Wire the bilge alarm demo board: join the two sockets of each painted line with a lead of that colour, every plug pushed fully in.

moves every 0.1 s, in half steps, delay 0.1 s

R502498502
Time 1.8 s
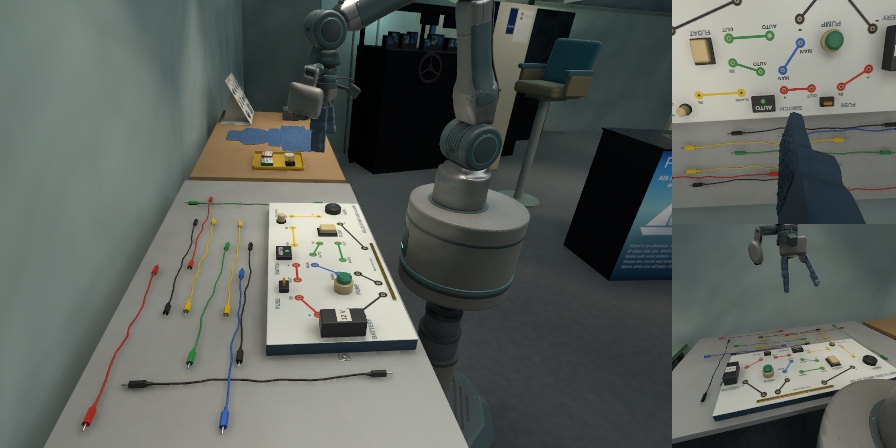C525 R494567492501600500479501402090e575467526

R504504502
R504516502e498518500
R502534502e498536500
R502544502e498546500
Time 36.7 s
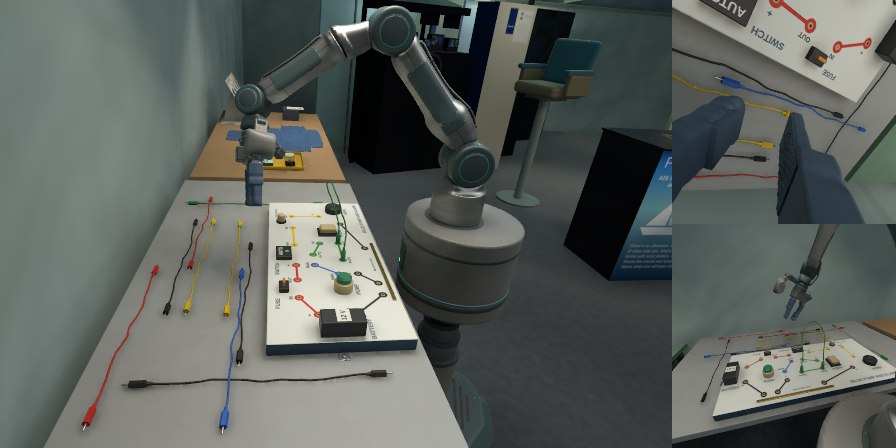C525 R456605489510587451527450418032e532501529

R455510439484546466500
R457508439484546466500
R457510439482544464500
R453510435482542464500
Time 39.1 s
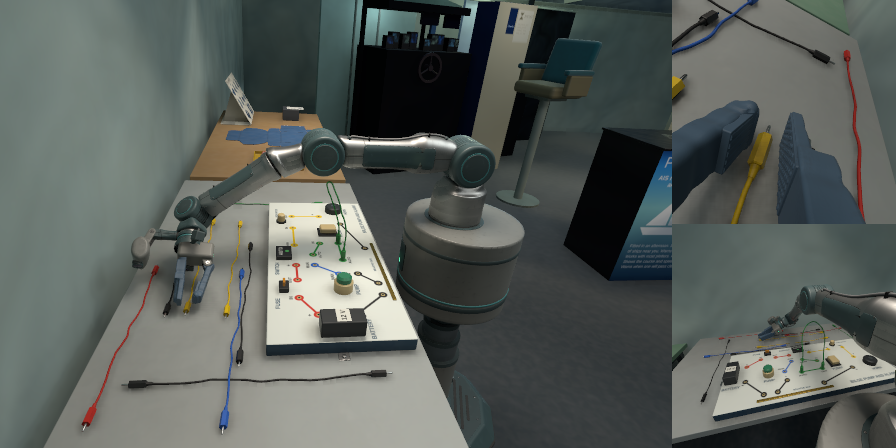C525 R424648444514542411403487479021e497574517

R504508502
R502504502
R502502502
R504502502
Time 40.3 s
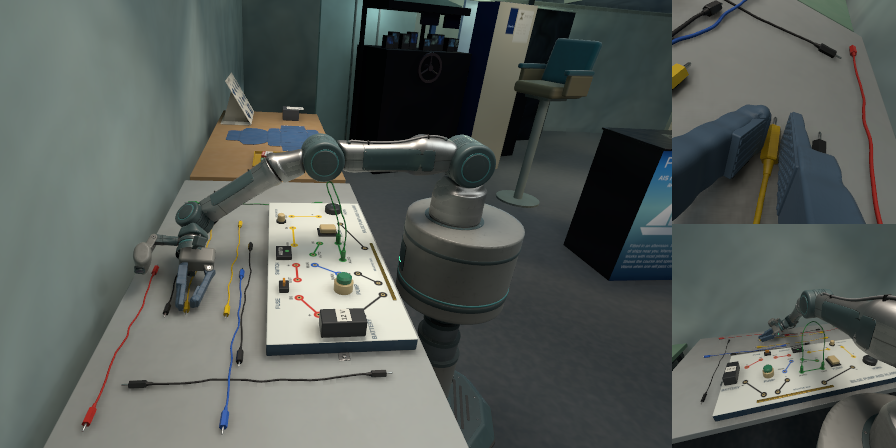C525 R424651445514542410403487479012e497577517

R502502500500500500504
hold
hold
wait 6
R506472500504500498500
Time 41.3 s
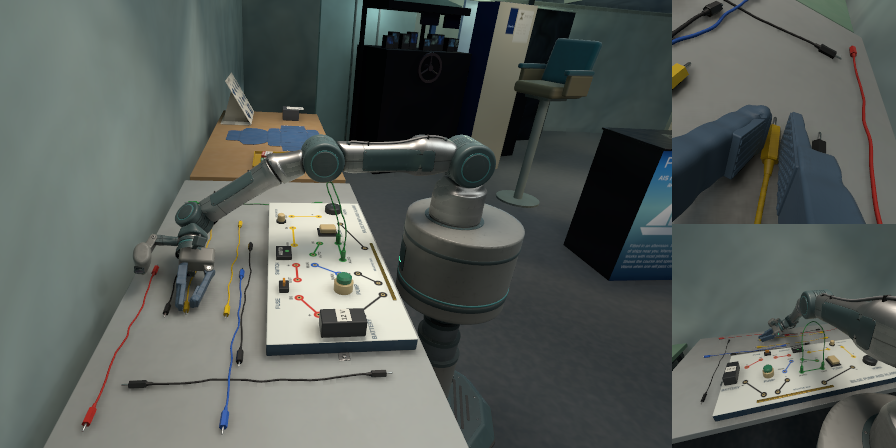C525 R424651445514542410403487478012e497578517

R512438498510500496500
R522404494520498494500
R532390490528496494500
R544390483534496494500
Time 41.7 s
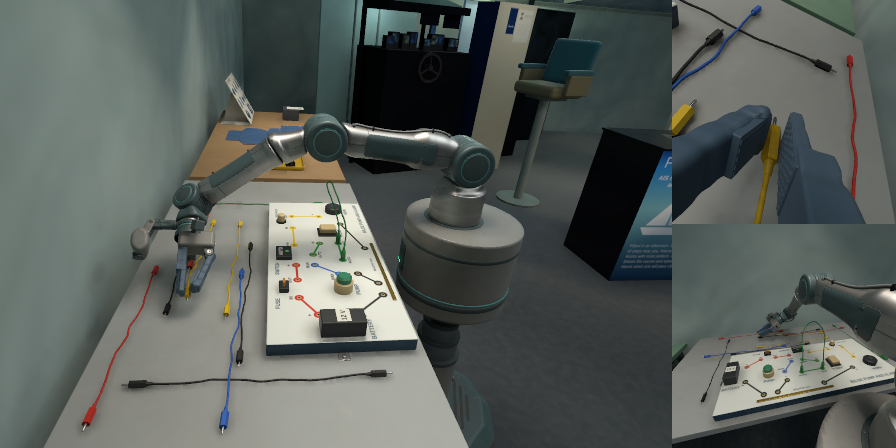C525 R426638444516550415403493477012e498564516

R556400479538498494500
R574418469540496492500
R588438463542496492500
R604466463546496495500
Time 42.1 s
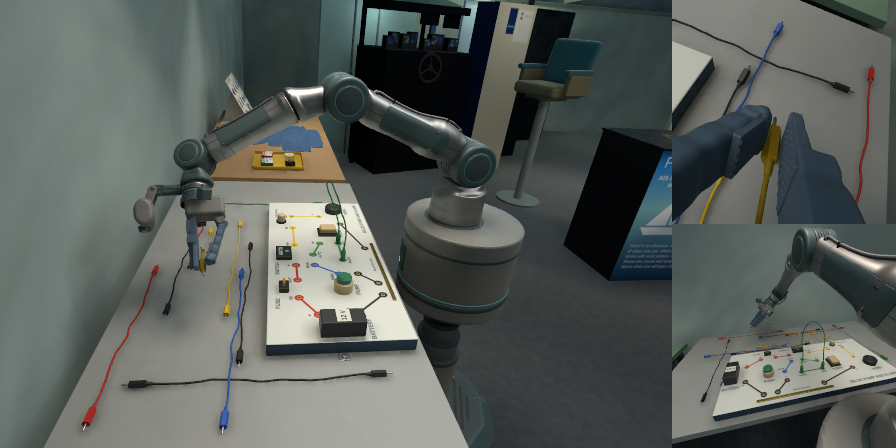C525 R439619438521570432403504475012e508537509

R610486473548498495500
R608496513550504495500
R593500559550510495500
R567498599548518499500
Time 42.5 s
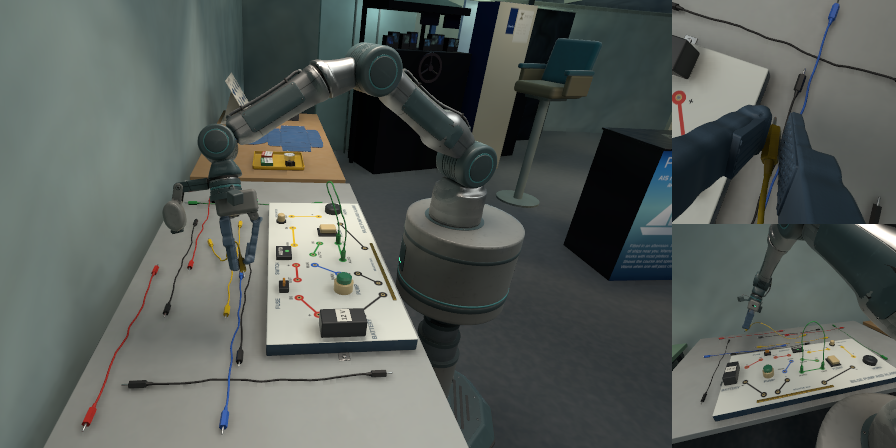C525 R461616436523589460403516480012e523519500

R543500619548522503500
R526500628546524507500
R518498630544526511500
R516490630542526512500
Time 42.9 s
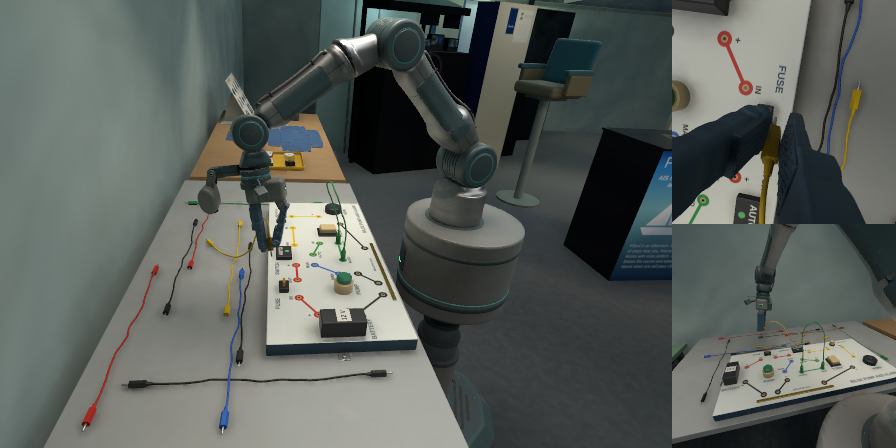C525 R470616461516598488401517502012e533506504

R516480630540524514500
R515474626536522518500
R515472626532522518500
R515486626530522516500
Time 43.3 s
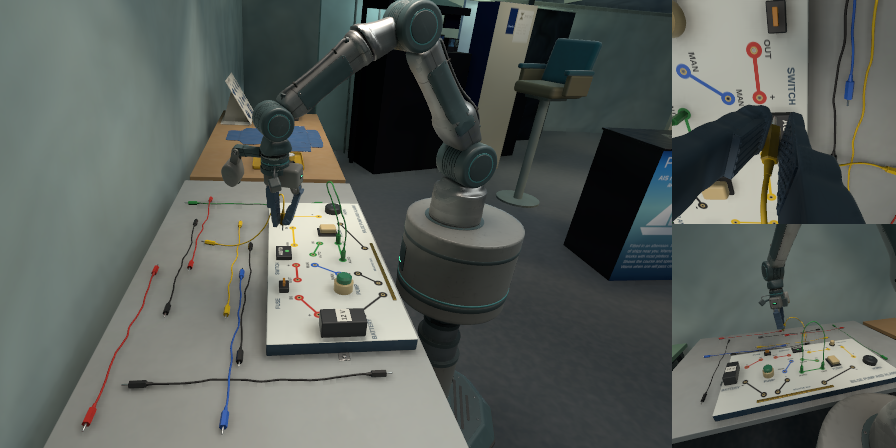C525 R474612487504599512403501522012e543496511

R515508624528522512500
R515544608528518504500
R513574588526514498500
R509594560522508492500
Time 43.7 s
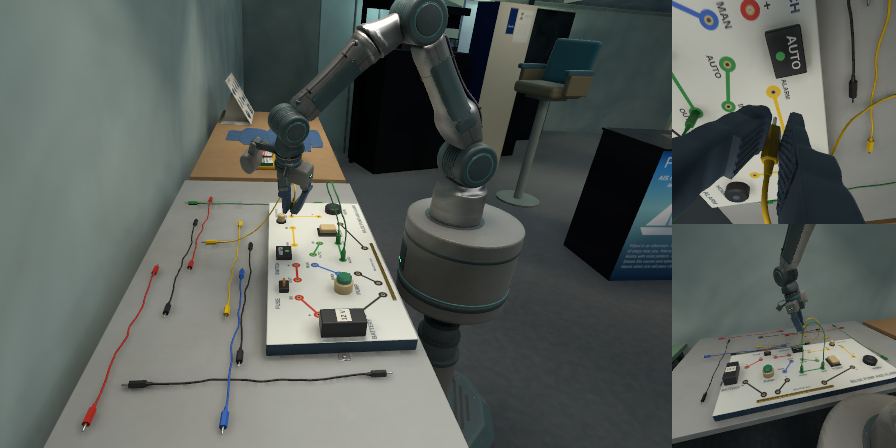C525 R477617511501595531407489535012e546493516

R510598536516504488500
R508586516510502488500
R506564506504500490500
R504536502
